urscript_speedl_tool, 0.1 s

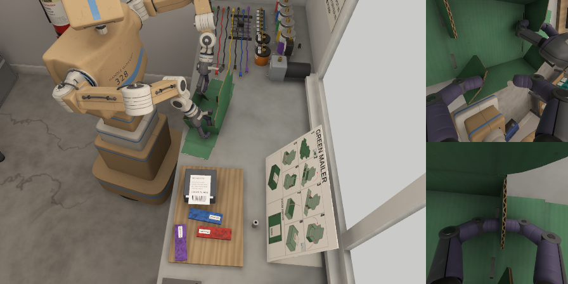R 7 1100 759, 52 84 -12, -23 0 -97, 0, tips 0 -3 127, 0 12 127. L -34 1023 920, -11 82 -57, -27 -57 -77, 41, tips 0 30 130, 0 -27 131. Base. Camera 1101, 1 84 54, 100 -2 0

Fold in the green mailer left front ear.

speedl(in_tool([0.000, 0.000, 0.000, 0.00, 0.00, 0.00]), a=5) # right
rq_move(255) # right
set_thumb([0.000, 0.000, 0.000]) # right
set_index([0.000, 0.000, 0.000]) # right
speedl(in_tool([-0.012, 0.057, -0.043, 0.14, 0.17, -0.71]), a=5) # left
rq_move(195) # left
set_thumb([0.000, 0.000, 0.000]) # left
set_index([0.000, 0.000, 0.000]) # left
set_base([0.000, 0.000, 0.00])
